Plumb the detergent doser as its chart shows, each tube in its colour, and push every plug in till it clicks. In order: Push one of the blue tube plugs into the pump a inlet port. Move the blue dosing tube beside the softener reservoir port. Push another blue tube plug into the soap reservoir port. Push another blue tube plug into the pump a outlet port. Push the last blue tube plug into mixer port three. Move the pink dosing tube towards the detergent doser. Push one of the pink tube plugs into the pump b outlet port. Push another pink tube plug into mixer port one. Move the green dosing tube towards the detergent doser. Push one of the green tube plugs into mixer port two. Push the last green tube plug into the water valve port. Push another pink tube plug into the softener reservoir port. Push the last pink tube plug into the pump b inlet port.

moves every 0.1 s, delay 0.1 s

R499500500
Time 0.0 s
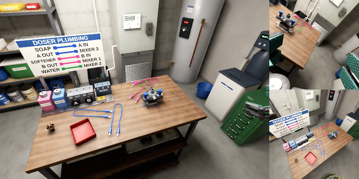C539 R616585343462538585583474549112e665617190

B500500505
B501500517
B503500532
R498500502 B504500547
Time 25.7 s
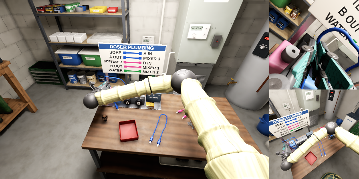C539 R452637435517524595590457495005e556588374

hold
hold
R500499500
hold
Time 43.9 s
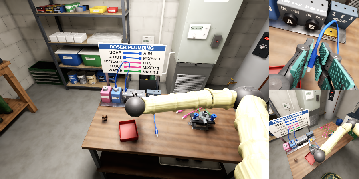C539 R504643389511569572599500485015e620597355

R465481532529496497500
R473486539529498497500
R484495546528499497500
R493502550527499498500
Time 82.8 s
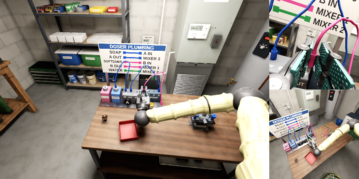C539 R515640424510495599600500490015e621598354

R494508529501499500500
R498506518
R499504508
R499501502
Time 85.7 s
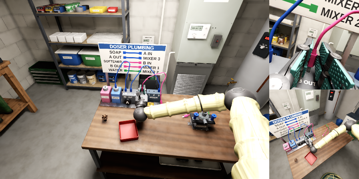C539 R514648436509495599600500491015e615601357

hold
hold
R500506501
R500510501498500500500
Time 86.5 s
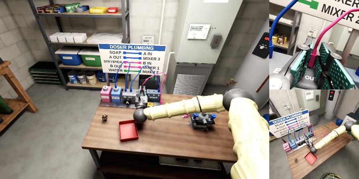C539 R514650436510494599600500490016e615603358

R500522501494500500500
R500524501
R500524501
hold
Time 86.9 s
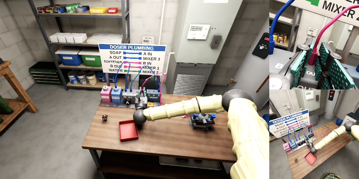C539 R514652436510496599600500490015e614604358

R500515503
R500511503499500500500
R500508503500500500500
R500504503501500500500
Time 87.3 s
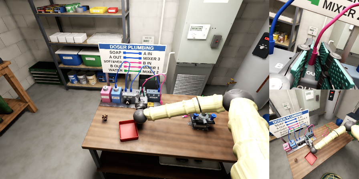C539 R514652436510496599600500490014e615603357

hold
hold
hold
R500500503
R500497503501500500510
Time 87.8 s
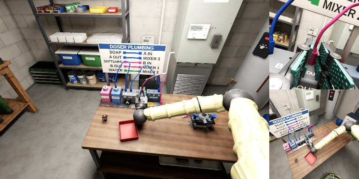C539 R514652435509496599600500490014e615603357

hold
hold
hold
R499499499
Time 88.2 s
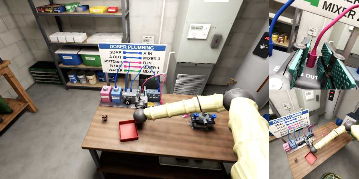C539 R514651436510495599600500490024e615602357

R499499496
R499499491
R498497483
R498494476500500500506
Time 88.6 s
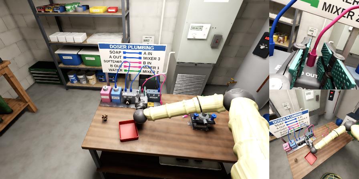C539 R514651433510495599600500490024e615603356

R505492471
R514492468499499499518
R526493471497498497500
R538496476495497496513
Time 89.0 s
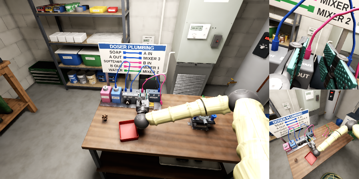C539 R516648422509496600600499491042e620601354

R545504481493496494500
R547515485490494492506
R544525489489493491500
R539533491490493490500
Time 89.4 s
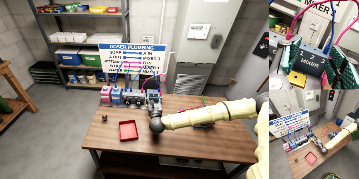C539 R534650413502507600599490498060e640594340

R530533498492494492500e523498475
R521529505493496494500e514501484
R512521509495498496500
R505512509498499498500
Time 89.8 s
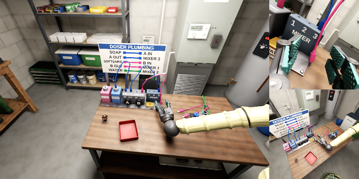C539 R548663412495519598597478509060e651592329

hold
R499501501
hold
hold
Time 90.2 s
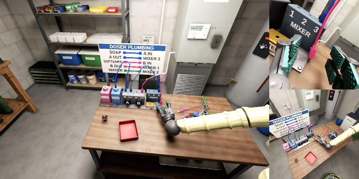C539 R549667415495521598597477510060e651592330

R500500502500500500495
R500502505500499501483
R500504509
R500505511500500501486
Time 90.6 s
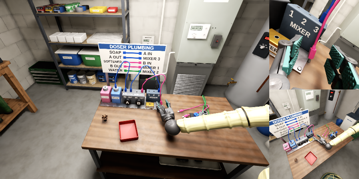C539 R550667416494521598597478511048e651592330

R500505512500500502500
R499505513
R499504513
R499503513501500500500
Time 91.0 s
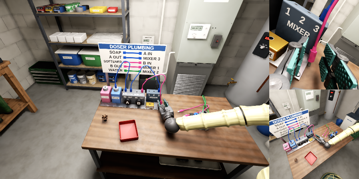C539 R550670421493521598597480511035e649593331

R499502510
R499502507
hold
hold
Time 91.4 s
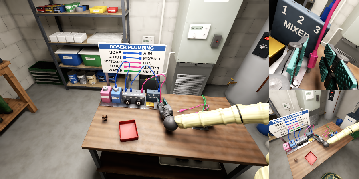C539 R550671426493520598597480511035e647594333

R499499499500500500465
hold
hold
hold
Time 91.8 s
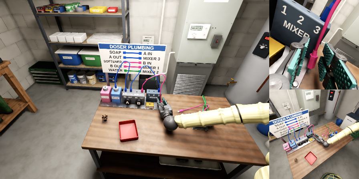C539 R550671426494520598597479510015e647594334

R499499500
R499494497
R498487494
R499482492
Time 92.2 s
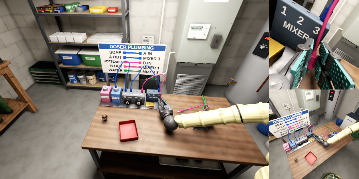C539 R549670425493520598597480511014e647593333

R499479491
R499480492
R499484494
R499491497500500500500
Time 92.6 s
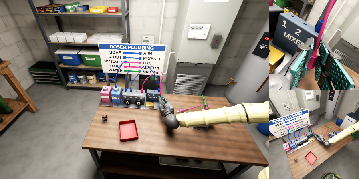C539 R549661422493520598597480511014e651589330

hold
hold
R500500500
R499499499
R496496496
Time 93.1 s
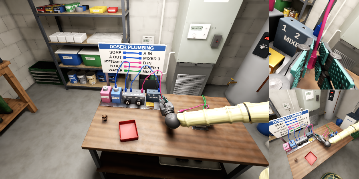C539 R549660421493520598597480511014e651589330

R491493493
R484487489
R477482486501501501500
R472477488503503503500
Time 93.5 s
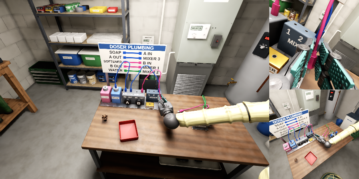C539 R544655417493520598597480511014e649588332

R470474496505505505500
R471474510507506507500
R473476522508507508500
R479482532508507508500
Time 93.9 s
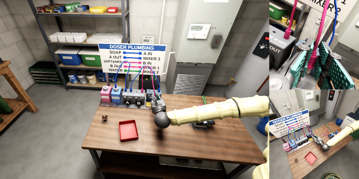C539 R533646417498513599599487503014e641589340

R485488537508507507500
R492496536507505505500e479511515
R498502533505504504500
R501504524503502503500
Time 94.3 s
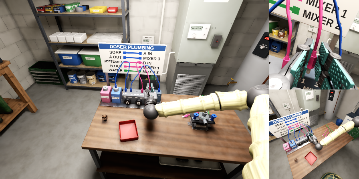C539 R527640432507503600600497493014e630592349

R501504515
R500502506501500500500
hold
R500500500
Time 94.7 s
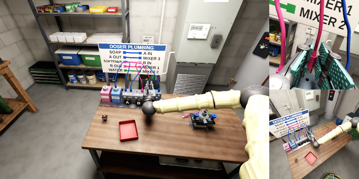C539 R527642440510499600600500490014e626594351

hold
hold
hold
R500500499
R500502498
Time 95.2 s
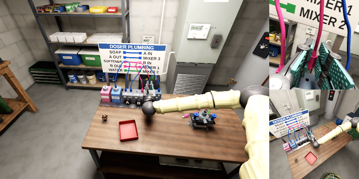C539 R527642440509499600600500491014e626594351

R500504498
R500504498
R500503498
R500503498
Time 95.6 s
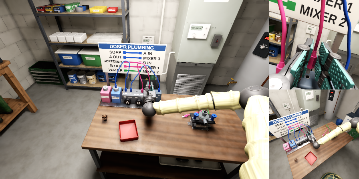C539 R527643439509499600600500491014e626594351

R501504498
R501504498
R500504499
R500503501
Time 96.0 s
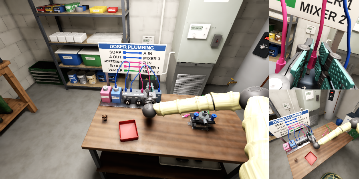C539 R527645438509499600600500491014e626595351

R500503502
R500503502
R501503502
R501502502
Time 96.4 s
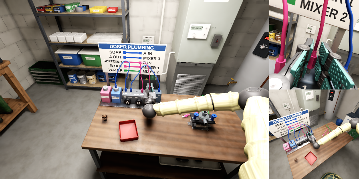C539 R528647439509499600600500491014e626596351

R501502502
R500503502
R500500500
hold
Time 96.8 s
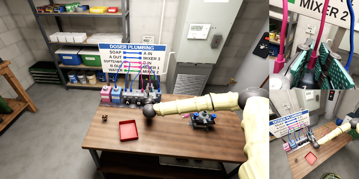C539 R528647440509499600600500491014e626596351

R500499500
hold
hold
hold
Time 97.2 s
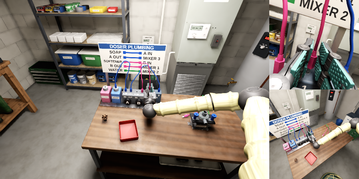C539 R528647440509499600600500491014e626596351

R500503500
R500506500
R500506500
hold
hold
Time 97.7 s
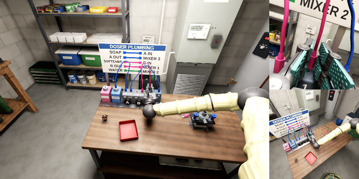C539 R528648440509499600600500491014e626597352

hold
R500506500
R500510500
R500513500
R500513500498500500500
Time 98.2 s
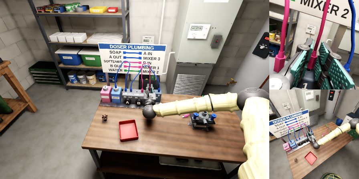C539 R528649440509498600600500491014e625597352

R500516500496500500500
R500519501495500500500
R500522500494500500500
R500521500
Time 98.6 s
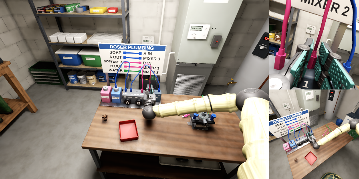C539 R528651441510499600600500490014e625598353

R500521500
hold
R501516500495500500500
R501512500497500500500
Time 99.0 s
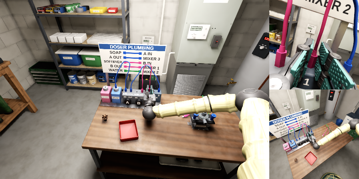C539 R528651441509498600600500491014e625598353

R500508500498500500500
R500505501499500500500
R500504501
hold
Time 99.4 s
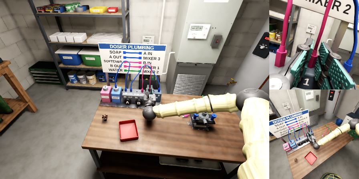C539 R528651440509498600600500491014e625598352

hold
R500501501
R500498501500500500510
hold
R500498500
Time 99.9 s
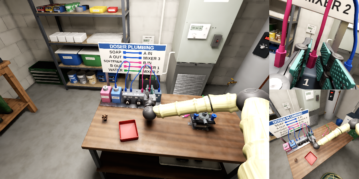C539 R528651440509498600600500491024e625598351

hold
R499499499
R499499496
R499498492
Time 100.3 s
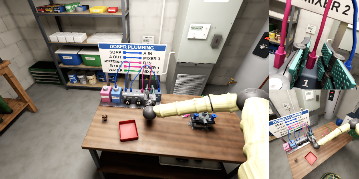C539 R528650439509498600600500491024e625597351

R498497483499500500500
R498495475497500500500
R504493468494500500500
R513491465490501501504
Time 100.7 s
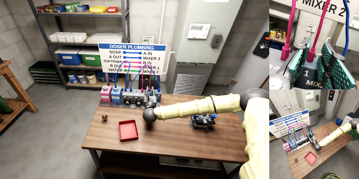C539 R528648429509503600600500491024e629596349

R526491465486501502500
R538492469483501502508
R550494477482501501500
R557497486481501502505
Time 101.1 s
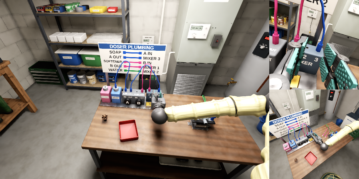C539 R541645417510524597599500490035e641590340

R561500496480501502500
R562500503480501502506e541484446
R562501507480501502500
R562501509480501502505
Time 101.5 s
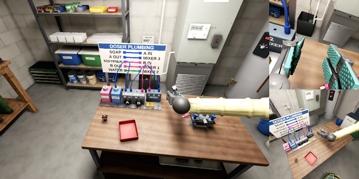C539 R567645416510551586599500488047e661581317

R562500510481501502500
R562501509481501503500
R561502509481501503500
R559502511481501502500
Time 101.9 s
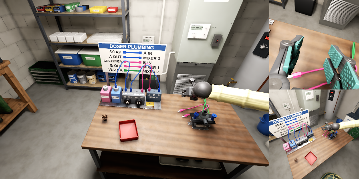C539 R595646420509573567599500487053e671577300

R557504514481501502500
R555506518481501502500
R552509521483501502503e494498515
R548513522485501502500e491501520
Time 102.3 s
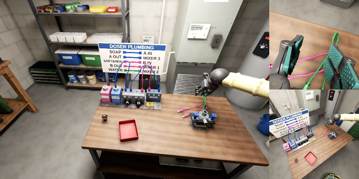C539 R620648427506589544599500486053e672575297

R540519520489501501500
R529520518493500500500
R515519511
R505515505499500499500
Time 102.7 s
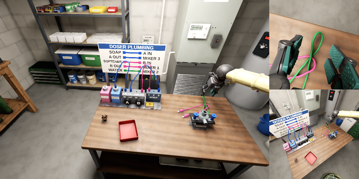C539 R636657435504595530599501486056e668575305

R500507501
R498501500
hold
hold
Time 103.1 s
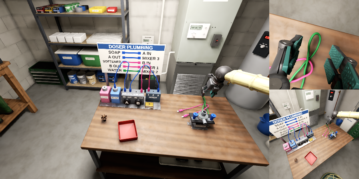C539 R635660436504595530599500486056e665576307

hold
hold
R497498499
hold
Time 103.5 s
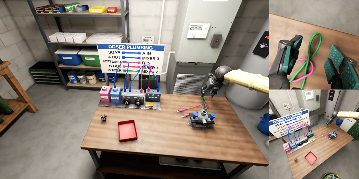C539 R635660436504595530599500486056e665576307

hold
hold
hold
hold
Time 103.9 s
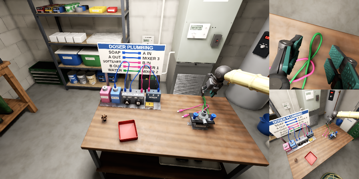C539 R635659436505595530599500486056e666576307

R500504502499502500492
R499508504498503501478
R499513508497505501500
R499517510496506501488
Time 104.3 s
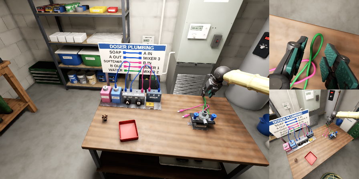C539 R636662437505596528598500482033e666576309

R498517510496505501500
R498516508496504500500
R499514505498503500500
R499513504
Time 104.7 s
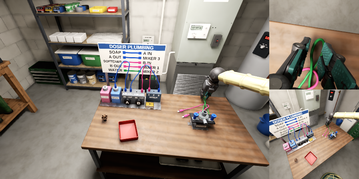C539 R635669441505598522597500475026e661577317

R499510502
R499506501
hold
R500500500
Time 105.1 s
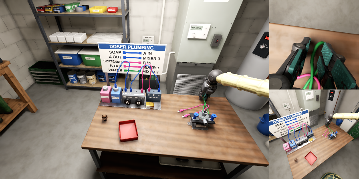C539 R636673443505597522597500475026e659578320

R500499500500500500474
hold
hold
R498499499
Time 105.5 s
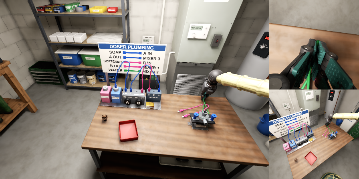C539 R636673443505597522597500474005e659578320

hold
hold
hold
hold
hold
